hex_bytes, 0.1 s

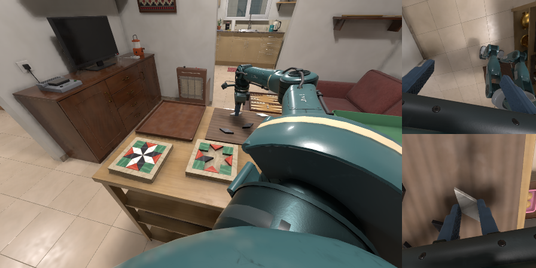R 193 415 678, -1 100 2, 14 -1 99, 28. L -436 90 -244, 0 100 0, 64 0 77, 110. Base. Head -50 40. Camera 469, 0 64 77, 100 0 0

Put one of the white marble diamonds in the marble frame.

85B71B7AD8187FD76ED11800800800800800800000800800800800800
